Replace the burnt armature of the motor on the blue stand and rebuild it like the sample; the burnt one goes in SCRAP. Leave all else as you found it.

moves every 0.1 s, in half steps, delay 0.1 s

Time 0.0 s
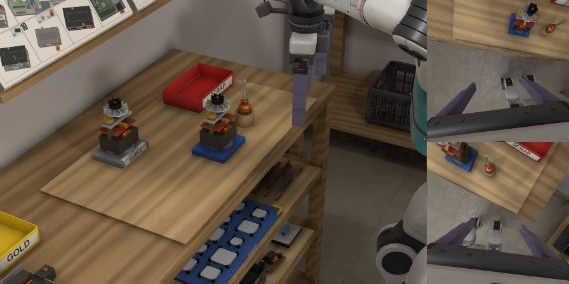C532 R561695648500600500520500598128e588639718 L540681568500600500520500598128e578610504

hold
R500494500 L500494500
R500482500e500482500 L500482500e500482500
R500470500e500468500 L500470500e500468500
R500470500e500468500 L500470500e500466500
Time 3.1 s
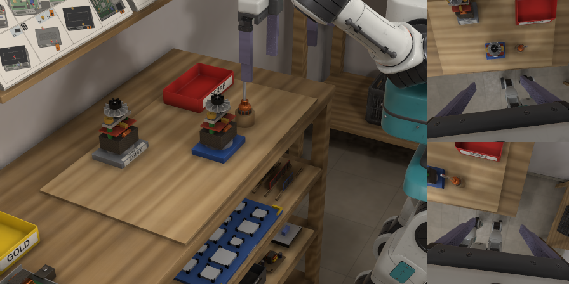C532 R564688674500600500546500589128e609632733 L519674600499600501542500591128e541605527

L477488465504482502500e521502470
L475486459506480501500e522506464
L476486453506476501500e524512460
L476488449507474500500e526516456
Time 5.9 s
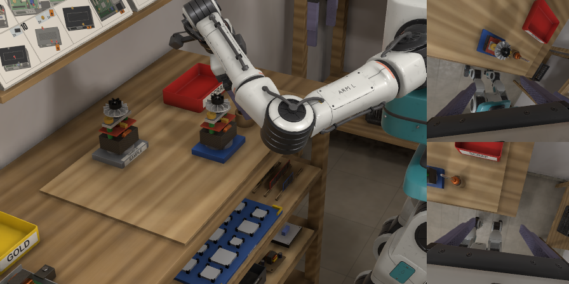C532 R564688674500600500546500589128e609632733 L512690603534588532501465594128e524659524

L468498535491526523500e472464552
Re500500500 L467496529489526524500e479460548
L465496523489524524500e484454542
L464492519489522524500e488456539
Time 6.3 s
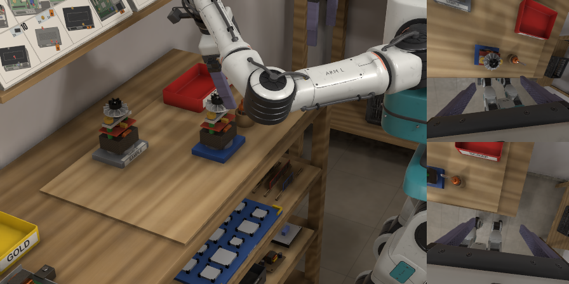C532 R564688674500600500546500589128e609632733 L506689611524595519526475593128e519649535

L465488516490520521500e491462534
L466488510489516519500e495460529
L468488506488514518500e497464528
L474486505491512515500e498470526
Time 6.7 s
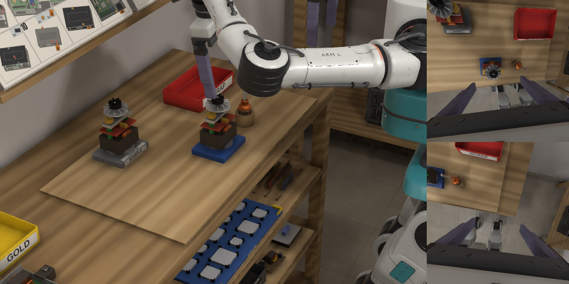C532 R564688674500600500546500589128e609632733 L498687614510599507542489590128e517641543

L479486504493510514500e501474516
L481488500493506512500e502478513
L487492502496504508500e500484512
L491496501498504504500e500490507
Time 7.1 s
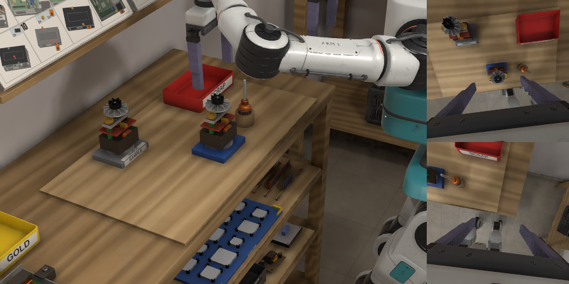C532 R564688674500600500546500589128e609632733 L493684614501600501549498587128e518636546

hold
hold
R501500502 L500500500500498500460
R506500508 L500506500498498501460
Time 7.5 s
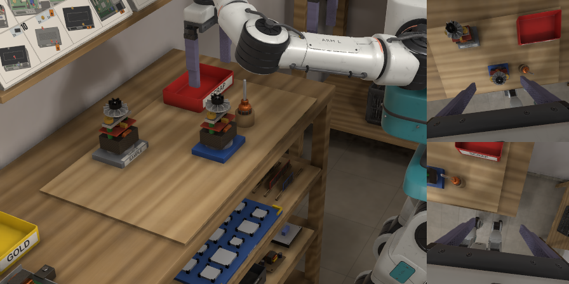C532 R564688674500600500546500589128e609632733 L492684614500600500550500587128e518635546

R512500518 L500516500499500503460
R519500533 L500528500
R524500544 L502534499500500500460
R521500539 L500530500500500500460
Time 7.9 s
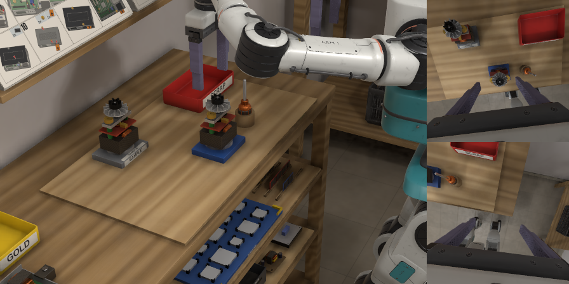C532 R568688681500600500546500589128e616634737 L493689614499600500550501587088e517638545

R515500526 L500520500500500500460
R508500512 L500510500500500500460
L500504500500500500461
hold
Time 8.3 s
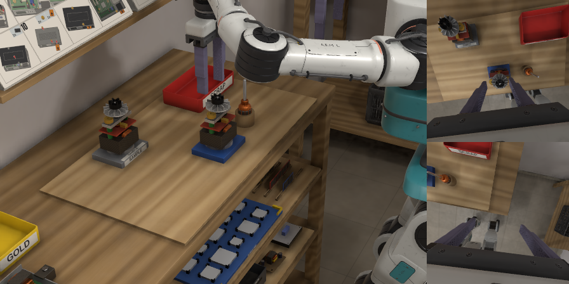C532 R570688684500600500546500589128e619635739 L493692614499600500550501587046e517639545

hold
hold
L506496498
L512494497
L515492497502500499500
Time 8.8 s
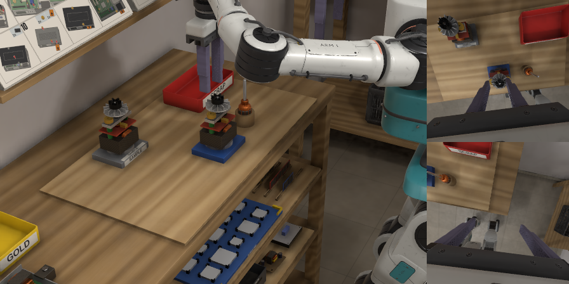C532 R569688684500600500546500589128e619635739 L493692614499600500550501587046e517639544

L515492497
L509496499
hold
hold
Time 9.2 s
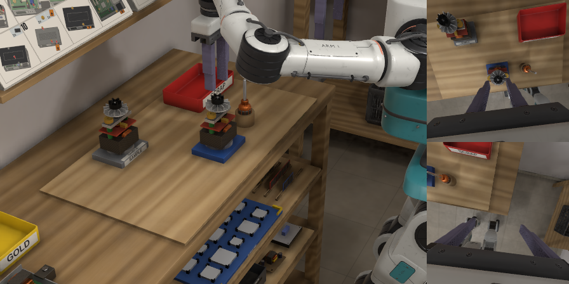C532 R569688684500600500546500589128e619635739 L496690614500600500550500587046e518639543

hold
hold
L500512500
L502528499
L502538499499498498500
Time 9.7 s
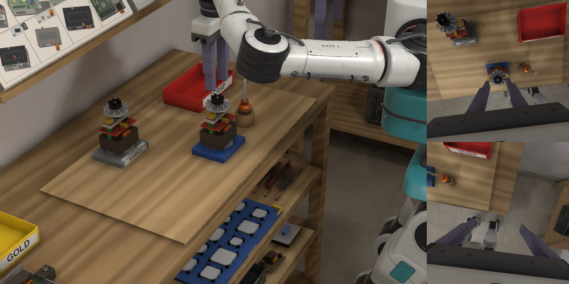C532 R570688684500600500546500589128e619635739 L496692614500600500550500587046e517640543

L500538500
L500534500500500500500
L500524500
L500512500
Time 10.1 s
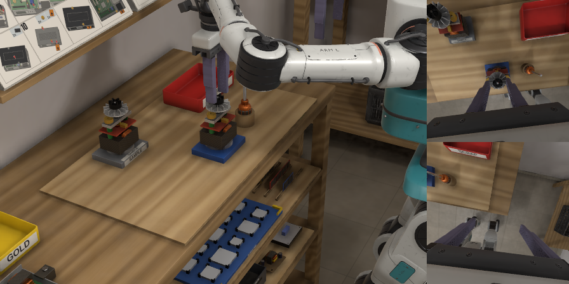C532 R569688684500600500546500589128e619635739 L496700614500600500549500587046e517643542

L500504500
hold
L500500500500500500473
hold
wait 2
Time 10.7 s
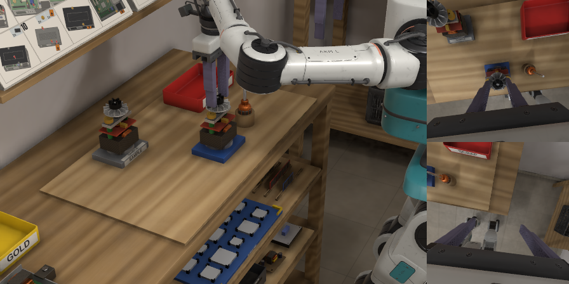C532 R569688684500600500546500589128e619635739 L496701614500600500549500587046e517644542

hold
hold
L500498500
L500494500
L500488500e501488502
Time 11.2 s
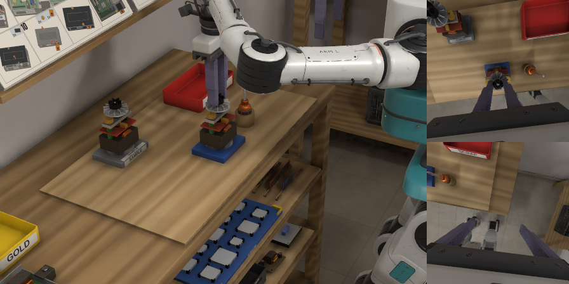C532 R569688684500600500546500589128e619635739 L496701614500600500549500587029e517644542

L500484500
L500480500
R502500499 L501480502
hold
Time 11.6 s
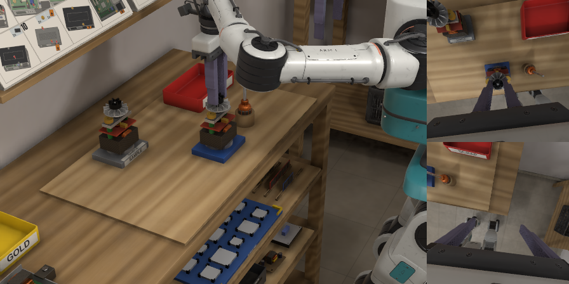C532 R569688684500600500546500589128e619635739 L496700613501600500549500587029e517642542

hold
L500480500
L500484500
hold
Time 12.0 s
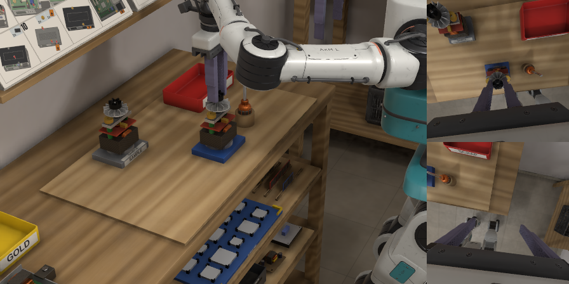C532 R569688684500600500546500589128e619635739 L496697614500600500549500587029e517641542

L502502499
L502492499
L501480497
L494472487
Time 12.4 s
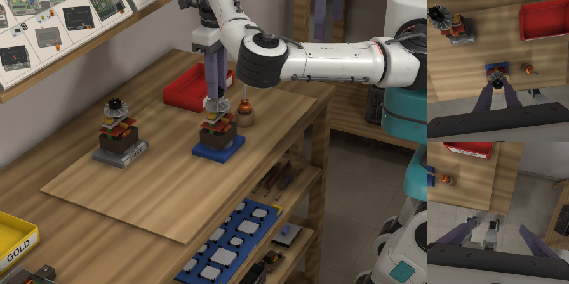C532 R569688684500600500546500589128e619635739 L496695614500600500549500587029e517640543

L484474472
L469490446
L460500425
L456502414
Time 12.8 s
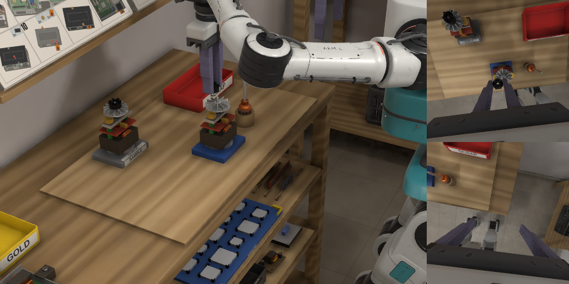C532 R569688684500600500546500589128e619635739 L491692605500600500549500587029e520641535

L452502412e520502451
L450508413
L453514414
L454526415
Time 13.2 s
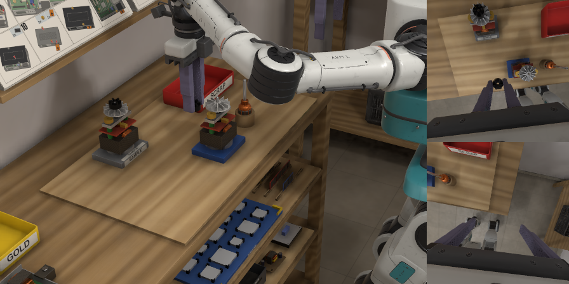C532 R570688684500600500546500589128e619635739 L481693586501600500549499587029e524643525

L456538422
L461554430
L467568438
L473580451e513518480
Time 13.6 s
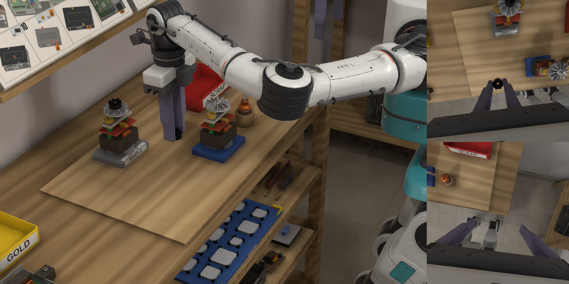C532 R569688684500600500546500589128e619635739 L471703569501600500549499587029e527648519

L480588463
L487592477
L493588486
L496568493
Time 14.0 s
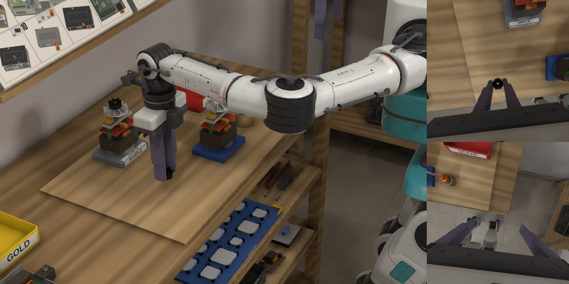C532 R569688684500600500546500589128e619635739 L467723561501600500549500587029e528653517

L499548498
L501532502
L500522500500500500517
L500512500
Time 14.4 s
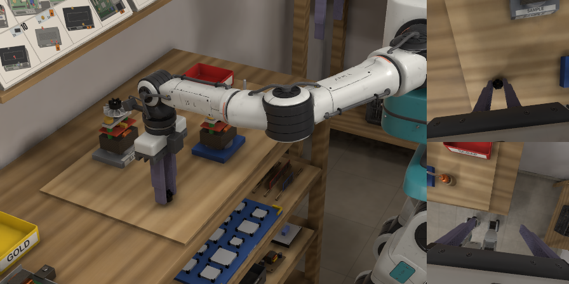C532 R569688684500600500546500589128e619635739 L467733561500600500549500587029e528655518

hold
hold
hold
hold
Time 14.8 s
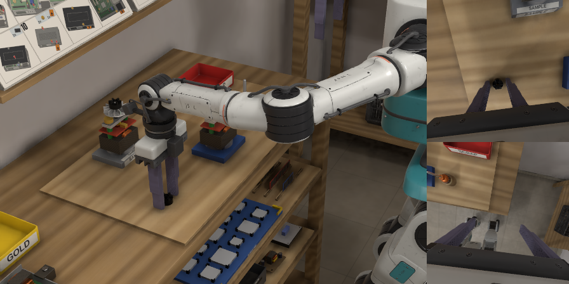C532 R569688684500600500546500589128e619635739 L467734561500600500549500587046e528656518

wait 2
L500486500
L500468500500500500529
L499440503
L502418503
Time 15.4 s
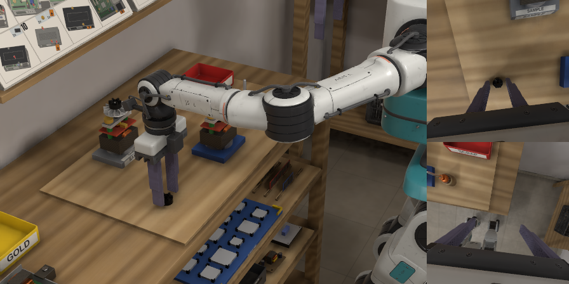C532 R569688684500600500546500589128e619635739 L467729561500600500549500587046e528654517

L507404510e501466502
L512402521500500500500
L519406536
L527414549
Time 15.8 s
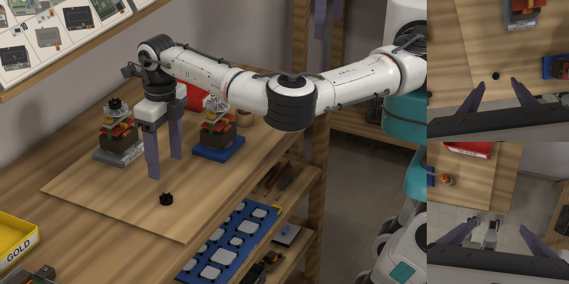C532 R569688684500600500546500589128e619635739 L469707564500600500549500587075e528647518

L535430563
L540444575
L545462583
L548476588e482480538
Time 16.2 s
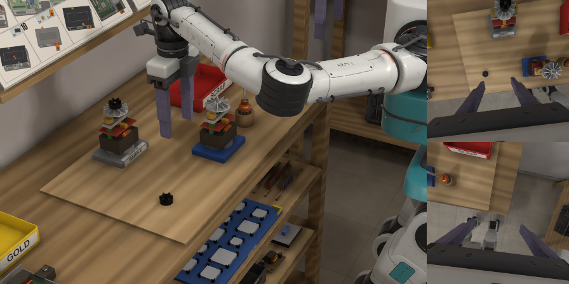C532 R569688684500600500546500589128e619635739 L477693579500600500549500587075e524643525

L551488591
L549496592
L551502591
L548502588
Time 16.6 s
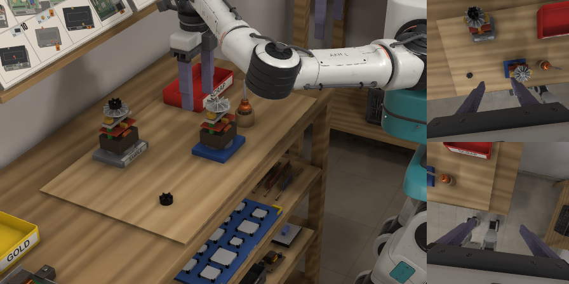C532 R569688684500600500546500589128e619635739 L488690599500600499549501587075e520640535

L539510570
L527520552e490500533
L515526526e495502515
L506526508e498508501
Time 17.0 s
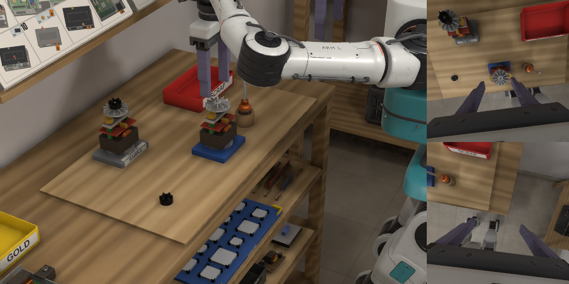C532 R569688684500600500546500589128e619635739 L496693614500600499549501587075e517640543

L499516498e501504494
Le501500497
L500500500
hold
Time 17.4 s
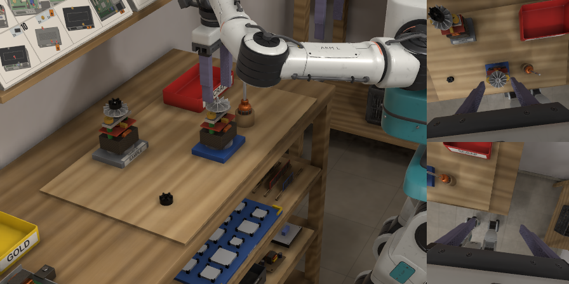C532 R569688684500600500546500589128e619635739 L496696614500600500549500587075e517641543

hold
hold
L500510500
L500522500
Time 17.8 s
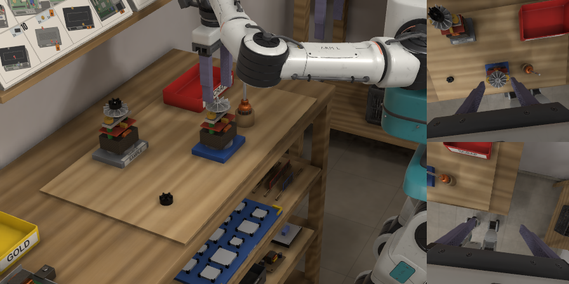C532 R570688684500600500546500589128e619635739 L496697614500600500549500587075e517641543

L500530500
L500532500
L500528500
L500522500
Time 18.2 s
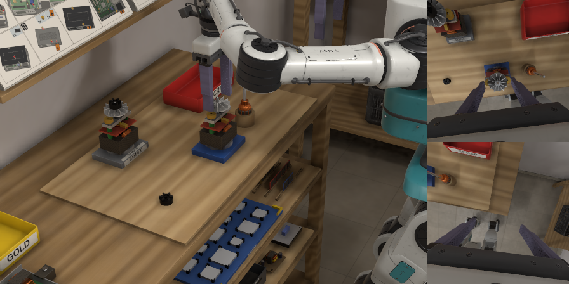C532 R569688684500600500546500589128e619635739 L496704614500600500549500587075e517644542

hold
hold
L500500500500500500470
hold
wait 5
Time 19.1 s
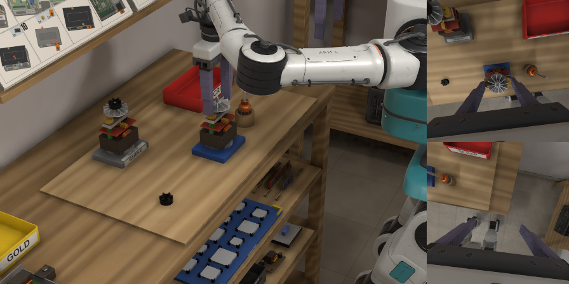C532 R569688684500600500546500589128e619635739 L496705614500600500549500587075e517645542

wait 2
L500500500
hold
L500494500
L500490500
L500484500
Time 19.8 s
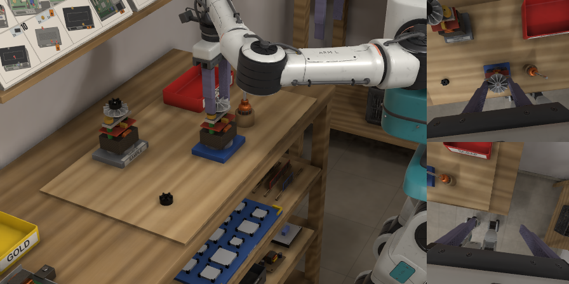C532 R569688684500600500546500589128e619635739 L496705614500600500549500587057e517645542

L500480500
hold
hold
hold
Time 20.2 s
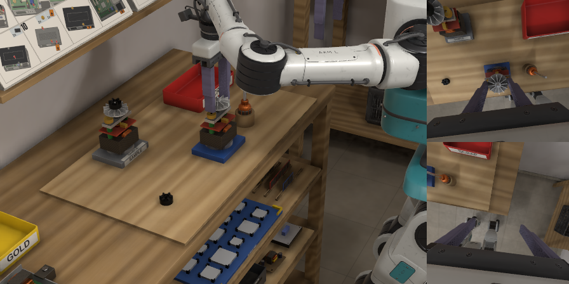C532 R569688684500600500546500589128e619635739 L496704614501600500549500587057e517644542

hold
L500476500
L500462500
L501444502
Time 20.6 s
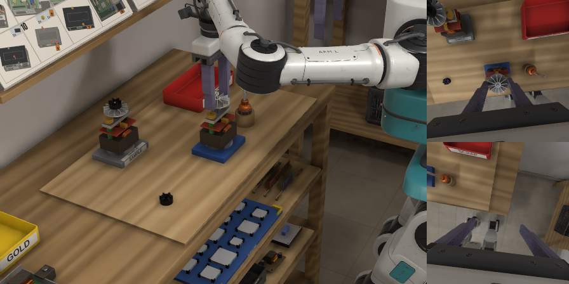C532 R569688684500600500546500589128e619635739 L496701614500600500549500587057e517643542

L502440499
L500442493
L497448481
L487484451e511492466
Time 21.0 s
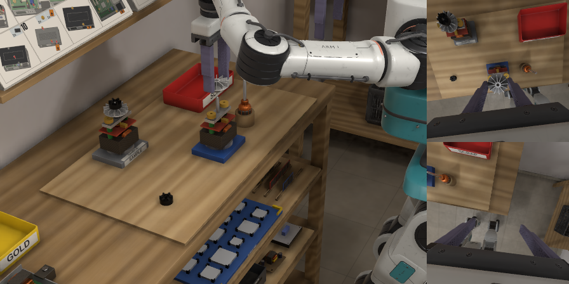C532 R570688684500600500546500589128e619635739 L496688612500600500549500587057e518638542

L478504423e518504443
L475504404e525512429
L473502398e529512428
L472504396
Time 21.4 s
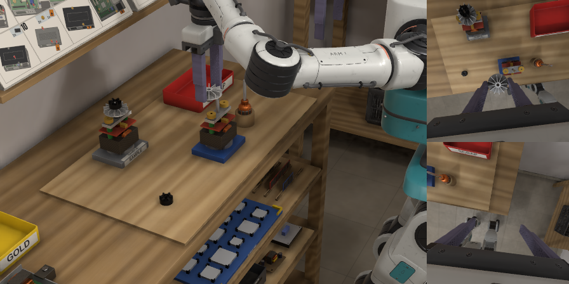C532 R569688684500600500546500589128e619635739 L490688592500600501549499587057e523640527

L471508397
L472520399
L473530401
L476546408
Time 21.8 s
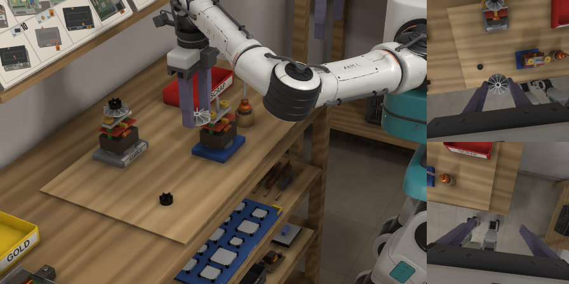C532 R569688684500600500546500589128e619635739 L484692570500600500549499587057e531645514

L478562419
L480580434
L484590451
L490596466
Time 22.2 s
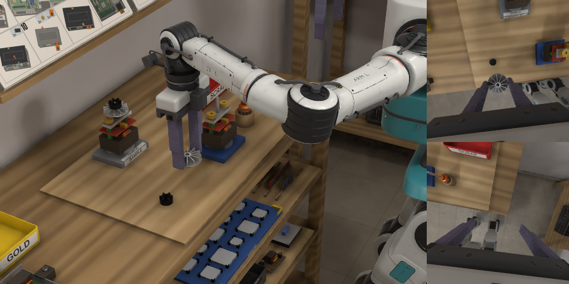C532 R569688684500600500546500589128e619635739 L480709554501600500549500587057e537650507

L494596480
L497578488
L499556496e501504497
L500538500e499500498
